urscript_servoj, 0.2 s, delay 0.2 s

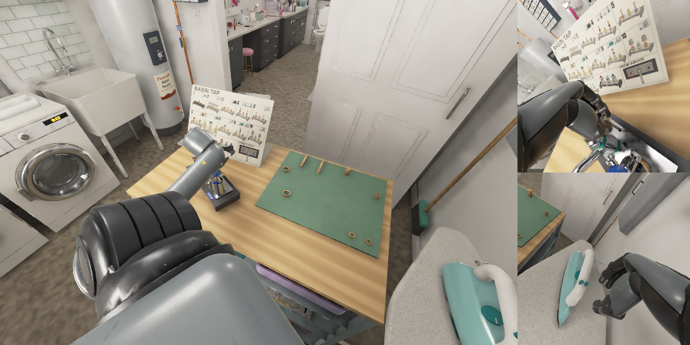R joints 12 46 -12 130 37 -86 30, 526 -238 1109, 0 0 -100, 98 18 0, 34, tips 17 21 123, 26 72 125, 6 72 125, -15 72 121. L joints -28 31 32 114 15 -70 45, 317 654 998, 5 5 -100, -47 -88 -6, 7, tips 17 -34 123, 24 -57 125, 6 -57 124, -14 -43 57. Torso joints 789. Base. Head 54 45. Camera 98 66 1546, 42 57 -71, 81 -59 0
servoj([0.2099, 0.8051, -0.2130, 2.2740, 0.6389, -1.5095, 0.5202]) # right
rq_move(164) # right
set_thumb([0.017, 0.021, 0.123]) # right
set_index([0.026, 0.072, 0.125]) # right
set_middle([0.006, 0.072, 0.125]) # right
set_ring([-0.015, 0.072, 0.121]) # right
servoj([-0.4873, 0.5452, 0.5528, 1.9885, 0.2571, -1.2246, 0.7853]) # left
rq_move(238) # left
set_thumb([0.017, -0.034, 0.123]) # left
set_index([0.024, -0.057, 0.125]) # left
set_middle([0.006, -0.057, 0.124]) # left
set_ring([-0.014, -0.043, 0.057]) # left
set_torso([0.789])
set_base([0.000, 0.000, 0.0000])
set_head([0.9382, 0.7868])

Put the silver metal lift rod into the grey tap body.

rq_move(163) # right
set_thumb([0.017, 0.021, 0.124]) # right
set_index([0.026, 0.073, 0.125]) # right
set_middle([0.006, 0.072, 0.124]) # right
servoj([-0.4871, 0.5457, 0.5535, 1.9893, 0.2578, -1.2257, 0.7853]) # left
rq_move(224) # left
set_thumb([0.017, -0.031, 0.123]) # left
set_index([0.024, -0.060, 0.125]) # left
set_middle([0.006, -0.059, 0.124]) # left
set_ring([-0.013, -0.042, 0.056]) # left
set_base([0.000, 0.000, -0.0005])
set_head([0.9400, 0.7865])
